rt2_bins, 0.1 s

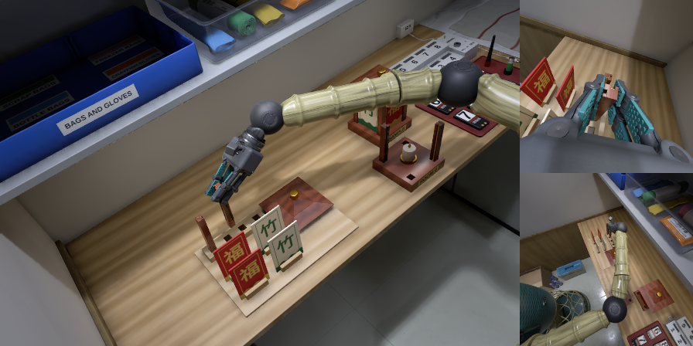R 844 383 1112, 2 81 -59, 100 -2 0, 17. Camera 132 641 1901, 62 -34 -71, -61 -77 -17

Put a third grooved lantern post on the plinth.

0 124 110 134 128 128 128 254
